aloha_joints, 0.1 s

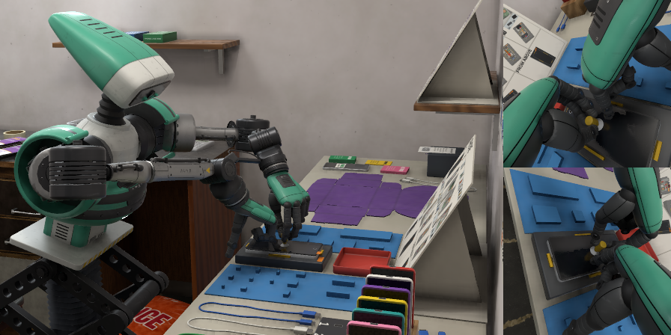R joints 131 53 -115 126 85 -45 32, 466 -62 40, -8 2 -100, 71 71 -4, 72, tips 15 -12 123, 15 106 124, 6 43 74, -10 40 66, -21 39 60. L joints 97 40 -76 114 67 -68 33, 521 2 57, 0 0 -100, -74 67 0, 6, tips 15 -36 124, 24 -59 125, 6 -56 125, -9 -40 60, -21 -40 55. Torso joints 130. Base. Camera 907 -1483 614, -29 92 -25, 96 29 -2
[1.691, 0.690, -1.330, 1.985, 1.171, -1.187, 0.574, 0.06, 0.015, -0.036, 0.124, 0.024, -0.059, 0.125, 0.006, -0.056, 0.125, -0.009, -0.040, 0.060, -0.021, -0.040, 0.055, 2.292, 0.928, -2.004, 2.195, 1.491, -0.791, 0.554, 0.75, 0.015, -0.012, 0.123, 0.015, 0.106, 0.124, 0.006, 0.043, 0.074, -0.010, 0.040, 0.066, -0.021, 0.039, 0.060, 0.130, 0.000, 0.000, 0.000]

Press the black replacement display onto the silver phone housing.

[1.702, 0.670, -1.330, 1.957, 1.197, -1.211, 0.561, 0.00, 0.016, -0.046, 0.121, 0.023, -0.054, 0.123, 0.006, -0.051, 0.123, -0.010, -0.040, 0.059, -0.021, -0.040, 0.053, 2.286, 0.910, -2.008, 2.179, 1.506, -0.803, 0.547, 0.76, 0.015, -0.012, 0.123, 0.017, 0.112, 0.121, 0.006, 0.044, 0.075, -0.010, 0.040, 0.065, -0.020, 0.039, 0.060, 0.129, 0.000, 0.000, 0.000]
